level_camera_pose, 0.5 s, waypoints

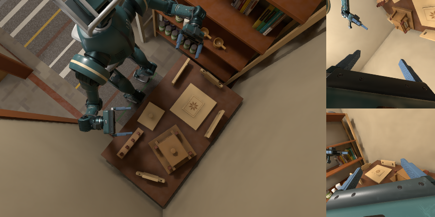R -162 831 47, 99 7 8, 8 -2 -100, 110. L 128 825 403, -28 7 -96, 88 42 -23, 110. Base. Camera 1152, 0 99 13, 100 0 0
R460708262599507508508498400110 L532706351472507404588542477110 B500500500

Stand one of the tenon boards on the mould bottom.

R459708262599507508508498400110 B516488505
